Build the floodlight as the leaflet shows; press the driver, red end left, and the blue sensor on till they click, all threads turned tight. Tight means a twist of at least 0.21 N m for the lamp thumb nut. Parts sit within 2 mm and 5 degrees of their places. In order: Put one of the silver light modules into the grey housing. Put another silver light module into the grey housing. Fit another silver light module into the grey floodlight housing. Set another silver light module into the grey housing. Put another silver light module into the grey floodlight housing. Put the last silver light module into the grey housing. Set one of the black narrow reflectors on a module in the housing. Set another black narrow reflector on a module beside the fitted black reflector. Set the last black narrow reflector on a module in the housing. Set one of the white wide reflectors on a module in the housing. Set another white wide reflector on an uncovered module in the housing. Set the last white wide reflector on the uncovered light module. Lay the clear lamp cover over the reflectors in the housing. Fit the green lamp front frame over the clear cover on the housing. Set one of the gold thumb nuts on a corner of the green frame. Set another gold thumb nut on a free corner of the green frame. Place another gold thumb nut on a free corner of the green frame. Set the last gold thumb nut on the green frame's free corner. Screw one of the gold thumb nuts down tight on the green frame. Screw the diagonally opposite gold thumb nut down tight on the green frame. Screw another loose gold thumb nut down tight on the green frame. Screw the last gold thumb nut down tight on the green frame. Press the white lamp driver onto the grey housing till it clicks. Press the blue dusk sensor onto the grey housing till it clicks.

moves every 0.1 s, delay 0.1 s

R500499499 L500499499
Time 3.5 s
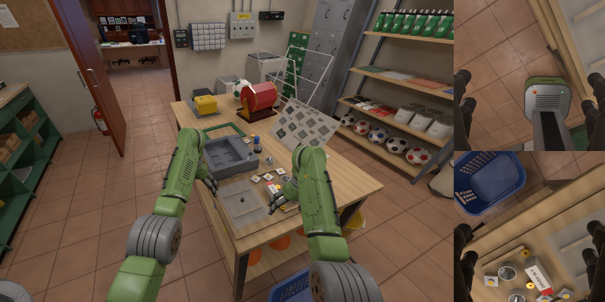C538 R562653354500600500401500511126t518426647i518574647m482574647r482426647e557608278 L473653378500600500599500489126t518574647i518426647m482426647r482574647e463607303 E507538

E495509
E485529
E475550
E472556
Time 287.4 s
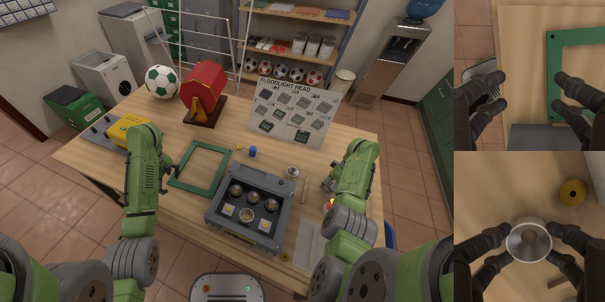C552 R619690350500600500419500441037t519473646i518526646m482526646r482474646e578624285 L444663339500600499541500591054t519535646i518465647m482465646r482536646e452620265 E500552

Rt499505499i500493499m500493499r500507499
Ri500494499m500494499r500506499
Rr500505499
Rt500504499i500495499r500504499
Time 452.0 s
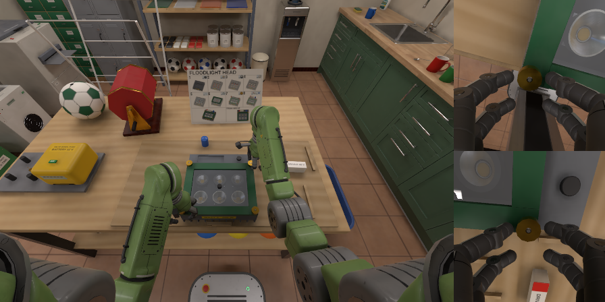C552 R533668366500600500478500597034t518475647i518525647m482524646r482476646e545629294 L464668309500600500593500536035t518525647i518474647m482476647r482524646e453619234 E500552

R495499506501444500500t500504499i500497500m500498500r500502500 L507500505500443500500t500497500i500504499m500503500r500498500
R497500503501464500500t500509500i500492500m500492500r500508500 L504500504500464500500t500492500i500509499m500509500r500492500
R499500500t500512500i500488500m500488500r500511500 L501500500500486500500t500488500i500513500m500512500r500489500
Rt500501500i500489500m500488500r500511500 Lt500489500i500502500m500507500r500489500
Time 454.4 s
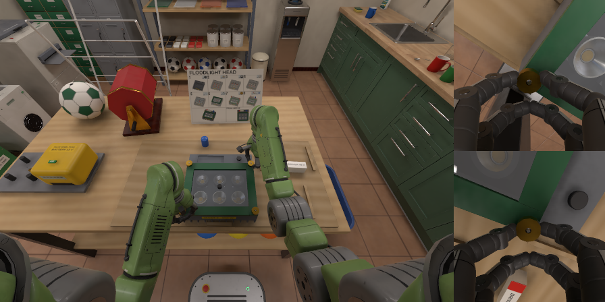C552 R533668367500600500459500591020t517481646i518518646m482505641r482495641e545628293 L464668309500600500583500556019t520517645i518481646m482496641r482506641e453622235 E500552

hold
R501498497500512500500 Lt499477489i501533483m500521487r500479487
R501498496500522500500 Lt499492497i500512496m500508496r500492496
R501498496500518500500 Lt500501500i500500501m500500501r500500501
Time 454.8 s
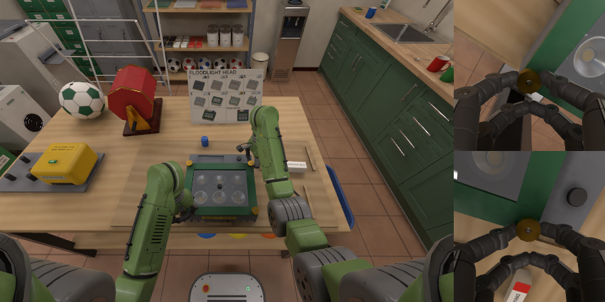C552 R533668366500600500465500594020t517481646i518518646m482505641r482495641e545628293 L464668309500600500584500555020t520517645i518481646m482496641r482506641e453622235 E500552

Lt500501500i500499500m500499500r500501500
Lt500501500i500499500m500499500r500501500
Lt500501499i500499499m500498499r500501499
Lt499505500i500496500m500493501r500507501
L500499498500497500500t499506501i500495500m500487503r500512503
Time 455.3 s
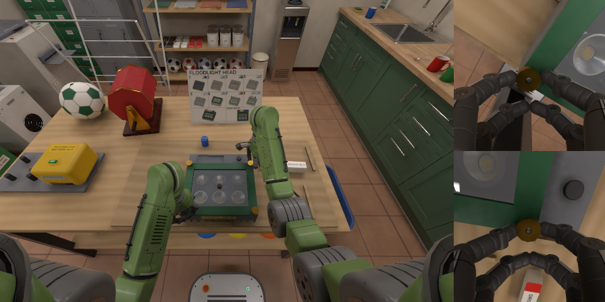C552 R533668366500600500479500598020t517482646i518518646m482505641r482495641e545629293 L465668309500600500584500554026t520520646i518478647m482493642r482508642e453622235 E500552

L502499500500485500500t499504501i500496500m500486504r500513504
Rt502531484i499458473 L504499502500471500500i500499500m500489503r500510503
Ri499458473 L505499503500464500500i500501500m500493502
Ri498458473 L503500503500465500500t499497500i500503500m500501501r500499501
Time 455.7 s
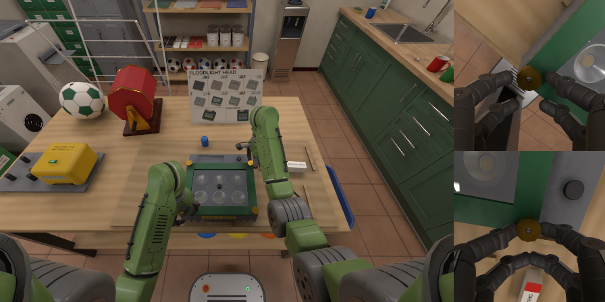C552 R533668366500600500479500598020t517482646i518518646m482505641r482495641e545629293 L465668310500600500571500571035t519525646i518474647m482479646r482521646e453623236 E500552

Ri498458473 L502500502500477500500t499492500i500508500m500509500r500491500
Ri498458473 Lt500488500i500512500m500512500r500488500
Ri498458473 Lt500489500i500512500m500505500r500495500
Ri498458473 Lt500501500i500500499m500505500r500495500
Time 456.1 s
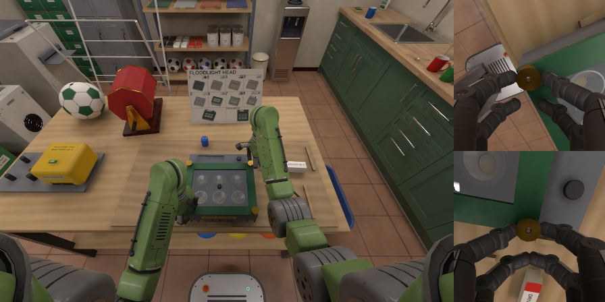C552 R533668366500600500479500598020t518482646i518518646m482505641r482495641e545629293 L466668311500600499543501590024t518519647i518479647m482484647r482516647e453625238 E500552

Ri498458473 Lt500488495i500519492m500514494r500486494
Ri498458473 Lt500477488i500534482m500528484r500472484
Ri498458473 Lt500469483i500542475m500534477r500466477
Ri498458473 Li500542475
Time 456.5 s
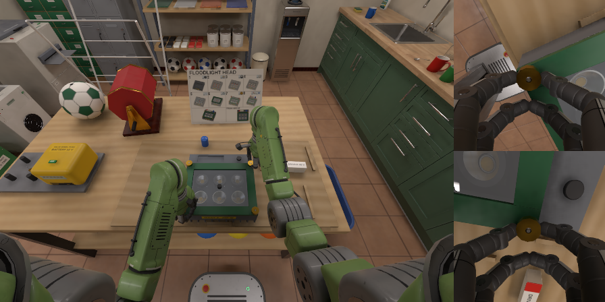C552 R534668366500600500479500598020t518482646i518518646m482505641r482495641e545629293 L466668311500600499543501590021t518517647i518480647m482495643r482506643e453625238 E500552

Ri498458473 Lt500469483i500544474m500530479r500470479
Ri498458473 Li500544473r500469479
Ri498458473 Lm500530479
Ri498458473
Ri498458473
Ri498458473 L500499498501501500500
Ri498458473 L500499497501507500500
Ri497458473 L499499497500514500500
Ri497458473 L498499496500517500500
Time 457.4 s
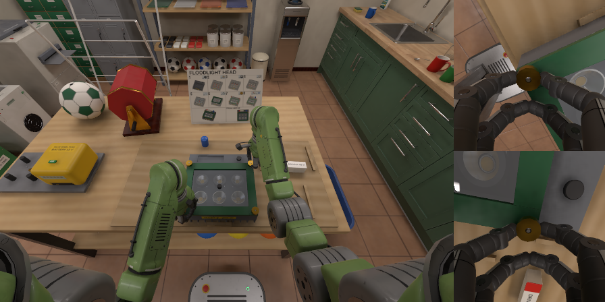C552 R533668366500600500479500598020t518482646i518518646m482505641r482495641e545629293 L466668311500600500547500588020t518517646i518480646m482495643r482505643e453625237 E500552

Ri497458473 L498499496500518500500
Ri497458473 L498499497500518500500
Ri497458473 L498499497500519500500
Ri497458473 L497499497500519500500
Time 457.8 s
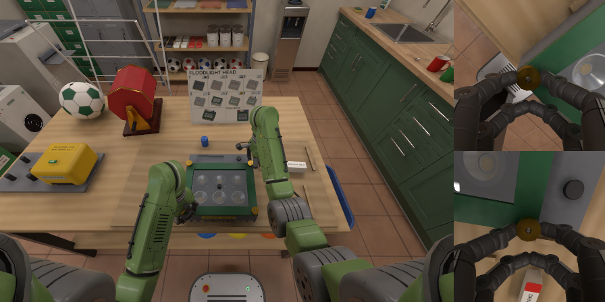C552 R533668366500600500479500598020t518482646i518518646m482505641r482495641e545629293 L466668310500600499567500574020t520517646i518480646m482495643r482505643e453624236 E500552

Ri497458473 L497499497501518500500
Ri497458473 L498499498501511500500
Ri497458473 L501499497500504500500
Ri497458473
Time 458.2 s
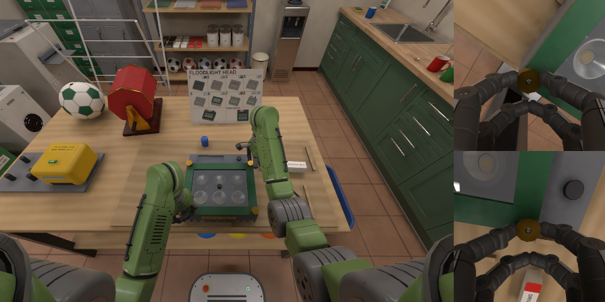C552 R534668366500600500479500598020t518481646i518518646m482505641r482495641e545629293 L464668309500600500582500558019t519517646i518481646m482495643r482505643e453622235 E500552

Ri497458473
R500498498500503501500i497458473 Lt499476488i501534483m500524485r500476485
R500498497500513501500i497458473 Lt500491497i500513496m500509496r500491496
R500498496501522500500i497458473 Lt500501500i500500501m500499500r500500501
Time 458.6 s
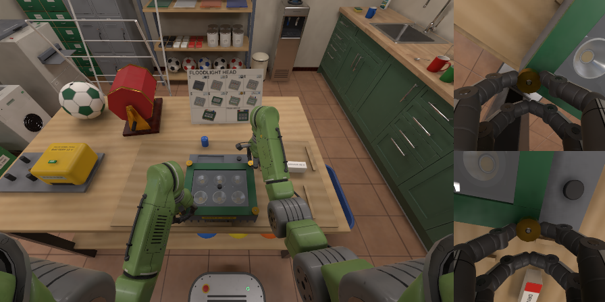C552 R534668366500600500479500598020t518481646i518518646m482505641r482495641e545629293 L465668309500600500582500557019t519517646i518481646m482495643r482505643e453622235 E500552

R500498496501518500500i497458473 Lt500501500i500499500r500501500
Ri497458473 Lt500501499i500499499m500499499r500501499
Ri496457472 Lt500501499i500499499m500499499r500502499
Ri496458472 Lt499505500i500496500m500493501r500508501
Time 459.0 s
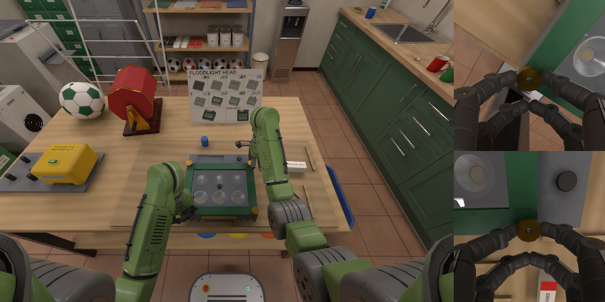C552 R534668365500600500500500600021t517481646i518518646m482505641r482495641e545630293 L465668309500600500582500557025t520520647i518478647m482493643r482507643e453622235 E500552

Ri496458473 L500500499500500500500t499511500i500490500m500483503r500517503
Ri496458473 Lt499509500m500483503r500517503
Ri496457472 L500498499t500503500i500496500m500487502r500513502e500502502
Ri496457472 L500497499t500499500i500501500e500503502
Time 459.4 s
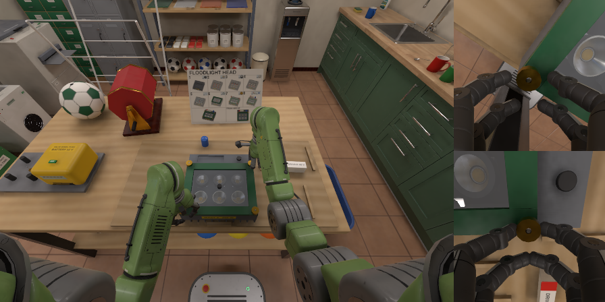C552 R533668365500600500499500600021t517481646i518518646m482505641r482495641e545630293 L465668309500600500582500557039t519527646i518472647m482482645r482518645e453622235 E500552

Ri496457472 L500497499i500503500e500502502
Ri496458472 Le500501502
Ri496458472 Lr500501500
Ri496457472 Lm500499500
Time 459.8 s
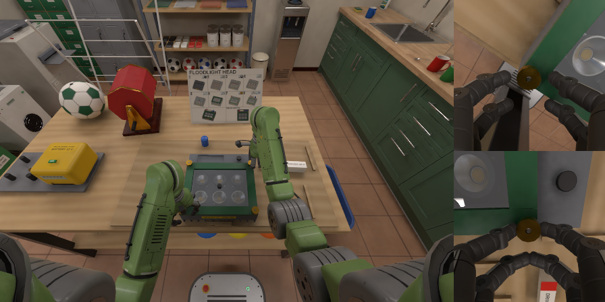C552 R533667365500600500499500600021t518481646i518518646m482505641r482495641e545630293 L465666309500600500582500557040t519528646i518472647m482473646r482527646e453622235 E500552

Rt501524489i497466481m500480488r500520488
Rt500508498i499487496m500493497r500507497
Rt500499500i500500501m500500501r500499500
Ri500501500m500501500
Rt501499499i500501499m500501499r500499499
Rt500499499i500502499m500502499r500499499
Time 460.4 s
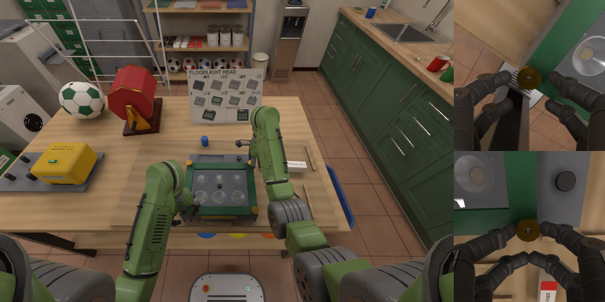C552 R533667365500600500500500600025t517479647i518520647m482506642r482493642e545630293 L465666309500600500582500557040t519528646i518472647m482472646r482528646e453623236 E500552

Rt500496499i500504499m500508501r500493501
Rt501495500i500505500m500513503r500488503
Ri500503500m500513504r500487504
Rt501500501m500510504r500490504
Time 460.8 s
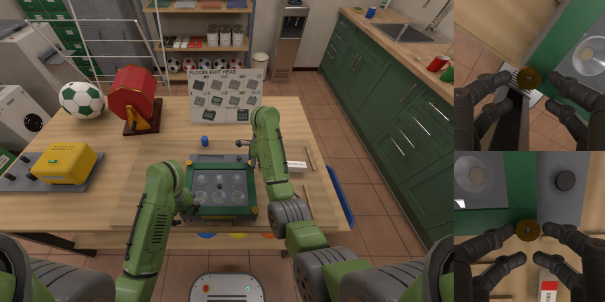C552 R533667365500600500501500600033t518475646i518523646m482513643r482486642e545630293 L465666309500600500582500557040t519528646i518472647m482472646r482528646e453623236 E500552

Rm500506502r500494502
Rm500504501
Rr500498501
hold
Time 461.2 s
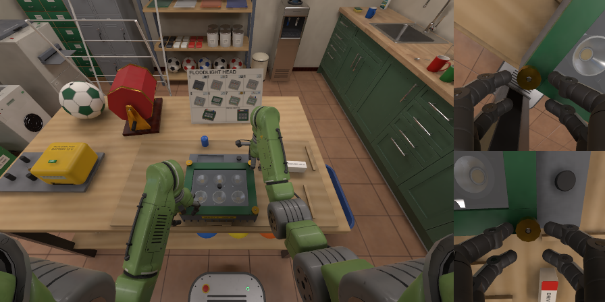C552 R533667365500600500501500600034t519475647i518525646m482524646r482476646e545630293 L465666309500600500582500557040t519528646i518472647m482472646r482528646e453623236 E500552

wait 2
R500499499500498500500
R500499501500485500500
R500499504500471500500
R499499505500463500500
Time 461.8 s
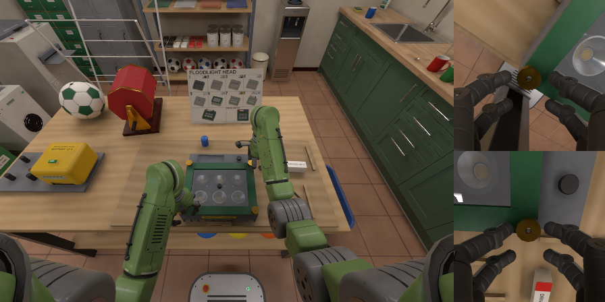C552 R533667366500600500487500599034t519475647i518525646m482525646r482475647e545629293 L465666309500600500582500557040t519528646i518472647m482472646r482528646e453623236 E500552

R498499504500464500500t500503500i500498500m500498500r500503500
R499500502500477500500t500509500i500493500m500492500r500509500
Rt500512500i500489500m500489500r500512500
Rt500506500i500489500m500489500r500511500
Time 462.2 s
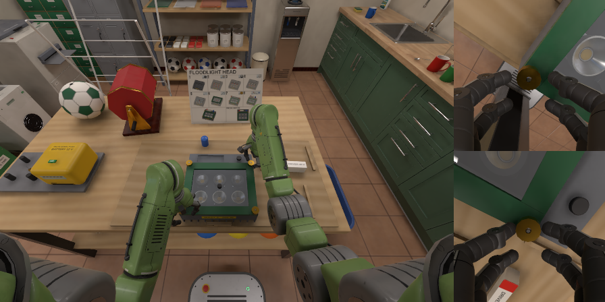C552 R533667367500600499449500586028t519478647i518522646m482522646r482478647e545627295 L465666309500600500582500557040t519528646i518472647m482472646r482528646e453623235 E500552

R500499499t500499499i500501500m500495500r500506500
Rt500505498i500496499m500499500r500502499
Rt500517494i500480492m500486493r500515492
Rt500528488i500465483m500471483r500530482
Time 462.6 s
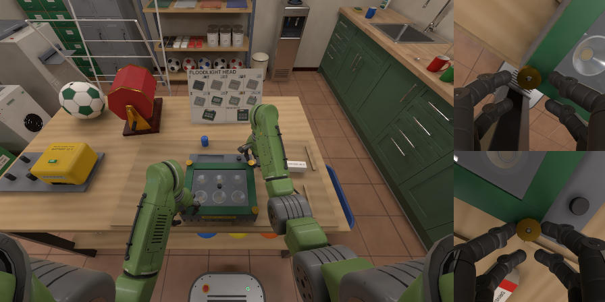C552 R533667368500600500448500586024t519480647i518520647m482513646r482489646e545627295 L465666309500600500582500557040t519528646i518472647m482472646r482528646e453623236 E500552

Rt500535481i500456472m500464475r500536474
Rm500469478r500531478
hold
Rt500533482m500469479
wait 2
R499498499500501500500
R500498498500507500500
R500499498501514500500
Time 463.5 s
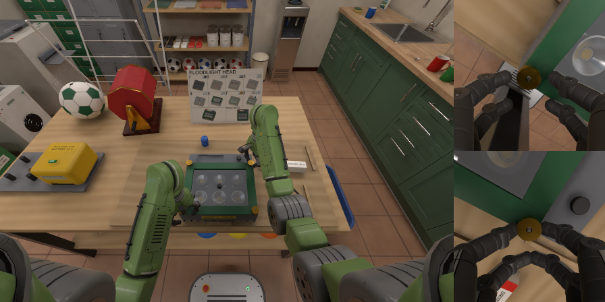C552 R533667367500600500449500586021t518482647i518519647m482506643r482497642e545627295 L465666309500600500582500557040t519528646i518472647m482472646r482528646e453623236 E500552

R500499497501518500500
R500498496500519500500
R499499496500519500500
R498499496500519501500 L499500499
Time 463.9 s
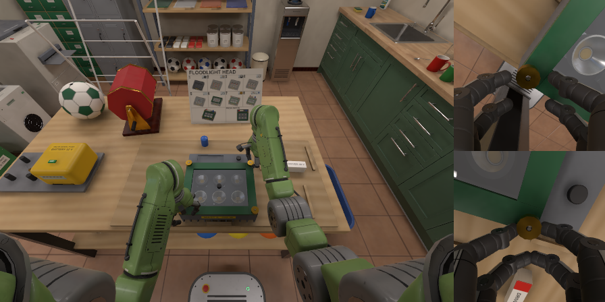C552 R533667367500600500465500594020t517482647i518518646m482506643r482497642e545628294 L464666309500600500582500557040t519528646i518472647m482472646r482528646e452623236 E500552

R499498496500519500500
R499499497500518500500
R499499498500512500500
hold
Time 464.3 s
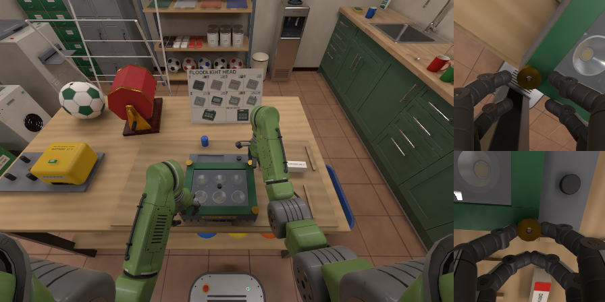C552 R534667365500600500494500600020t517482647i518518646m482506643r482497642e545630293 L465666309500600500582500557040t519528646i518472647m482472646r482528646e453623236 E500552

hold
Rt502526488i499466482m500476485r500523485e501495498 L500495499
Rt501509497i500487496m500491496r500509496 L500491499
Rt500499500i500501500m500500501r500499500 L500489499e500496503
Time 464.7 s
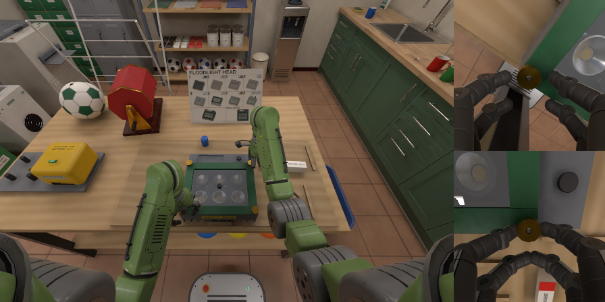C552 R533668365500600500497500600020t516482647i518518646m482506643r482497642e545630293 L465667309500600500582500557040t519528646i518472647m482472646r482528646e453623236 E500552

Ri500501500m500501500 L500490499e501499503
Rt500499500i500502500m500501500r500499500 Le501499503
Rt500499499i500502499m500502499r500499499 L500497499
Rt501496499i500505499m500507500r500493500
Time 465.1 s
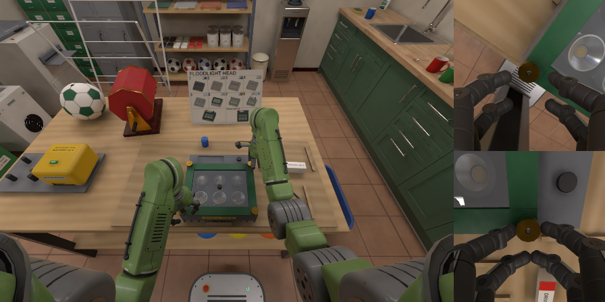C552 R533669365500600500498500600026t516479647i518520647m482508644r482494643e545630293 L465664309500600500582500557040t519528646i518472647m482472646r482528646e453622236 E500552

Rt502490499i500509500m500515502r500482503
R501498499t502492500i500506501m500516503r500482504
R501495499t501498500m500512502r500486502
R501490498r500493501
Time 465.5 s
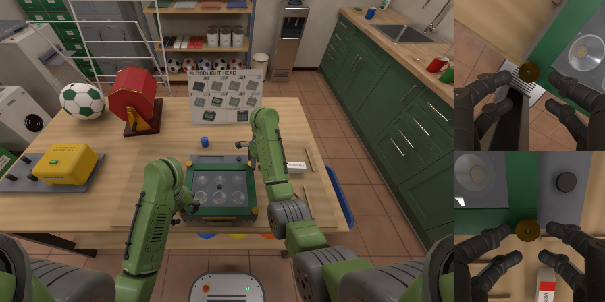C552 R533669365500600500498500600041t518470647i518527647m482521645r482480645e545630293 L465664309500600500582500557040t519528646i518472647m482472646r482528646e453622236 E500552

R504486497m500503501
R514483495r500498501
R526482493
R540489490r500499500
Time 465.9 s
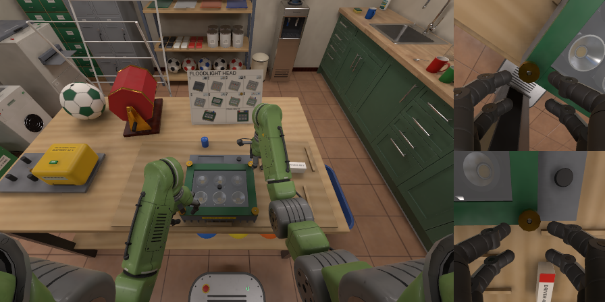C552 R536664364500600500498500600041t518472647i518528647m482527647r482473646e546628293 L465664309500600500582500557040t519528646i518472647m482472646r482528646e453622236 E500552

R550497487
R555502485
R555503486
R554504486
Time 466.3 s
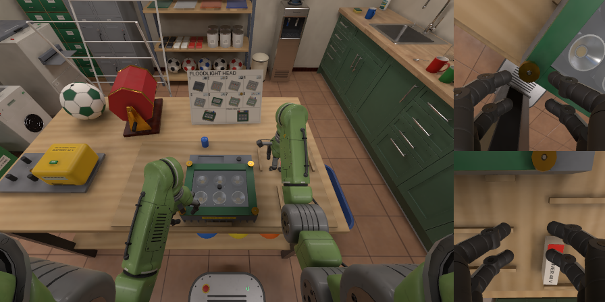C552 R555661360499600500498500600040t518472647i518528647m482528647r482472647e554627288 L465664309500600500582500557040t519528646i518472647m482472646r482528646e453622236 E500552

R554503486
R552503487
R548503488
R536502490
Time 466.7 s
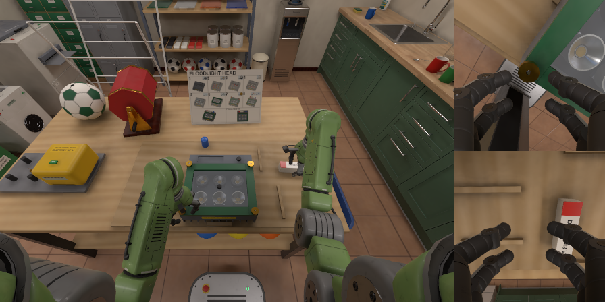C552 R575663355499600500498500600040t518472647i518528647m482528647r482472647e562628284 L465664309500600500582500557040t519528646i518472647m482472646r482528646e453622236 E500552

R523501493
R511500496
hold
hold
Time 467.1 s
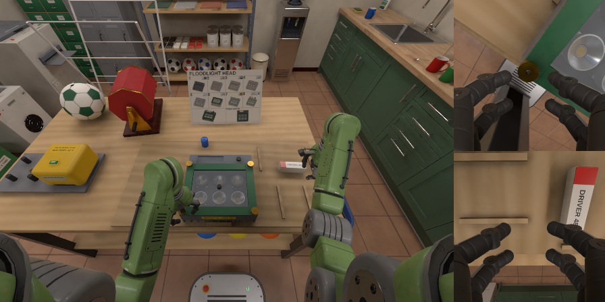C552 R589664352499600500498500600040t518472647i518528647m482528647r482472647e566628284 L465664309500600500582500557040t519528646i518472647m482472646r482528646e452622236 E500552

hold
hold
hold
R499500498
hold
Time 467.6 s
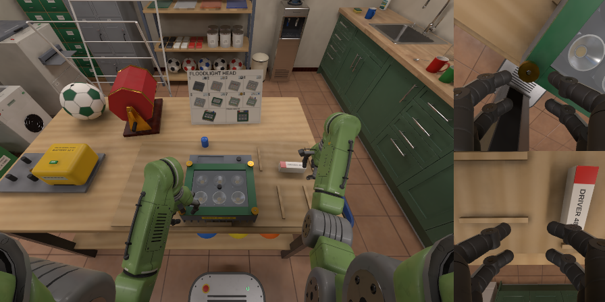C552 R589664352500600500498500600040t518472647i518528647m482528647r482472647e566628284 L465664309500600500582500557040t519528646i518472647m482472646r482528646e453622236 E500552

hold
hold
B503501500
B514505500
B527509499
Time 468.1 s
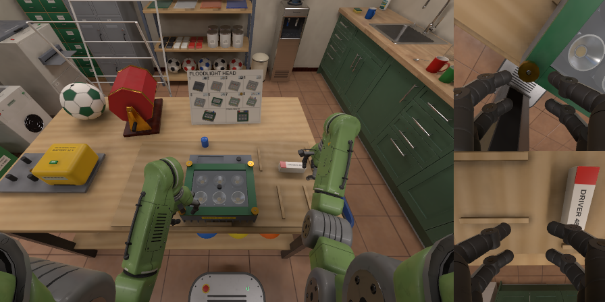C552 R589664352500600500498500600040t518472647i518528647m482528647r482472647e566628284 L465664309500600500582500557040t519528646i518472647m482472646r482528646e453622237 E500552

B538513499
B542515499
B541515500
B533512500
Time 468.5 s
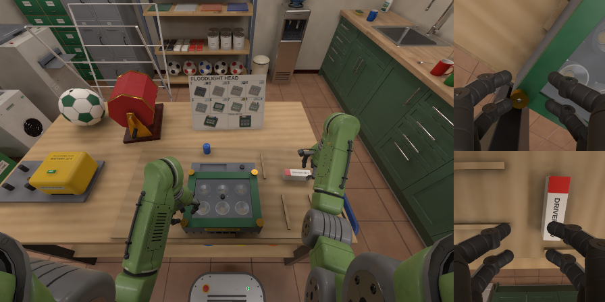C552 R588664353500600500498500600040t518472647i518528647m482528647r482472647e565628285 L464663310500600500582500557040t519528646i518472647m482472646r482528646e452622238 E500552

B519507500
hold
hold
hold
